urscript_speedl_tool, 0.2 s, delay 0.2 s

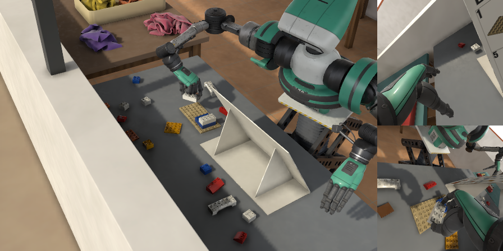R 13 1097 1562, 0 100 0, 91 0 -42, 36, tips 15 14 124, 13 85 125, 6 45 63, -10 42 56, -22 42 51. L 454 1041 943, 0 100 -1, 72 0 70, 96, tips 15 12 123, 21 -106 124, 4 -106 125, -13 -107 122, -28 -104 102. Base. Camera 1189, 0 63 78, 100 0 0

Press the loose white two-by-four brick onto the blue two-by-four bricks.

speedl(in_tool([-0.079, 0.074, -0.003, 0.03, 0.00, -1.26]), a=5) # right
rq_move(199) # right
set_thumb([0.000, 0.000, 0.000]) # right
set_index([0.000, 0.000, 0.000]) # right
set_middle([0.000, 0.000, 0.000]) # right
set_ring([0.000, 0.000, 0.000]) # right
set_little([0.000, 0.000, 0.000]) # right
speedl(in_tool([0.000, 0.000, 0.000, 0.00, 0.00, 0.00]), a=5) # left
rq_move(0) # left
set_thumb([0.000, 0.000, 0.000]) # left
set_index([0.000, 0.000, 0.000]) # left
set_middle([0.000, 0.000, 0.000]) # left
set_ring([0.000, 0.000, 0.000]) # left
set_little([0.000, 0.000, 0.000]) # left
set_base([0.000, 0.000, 0.00])
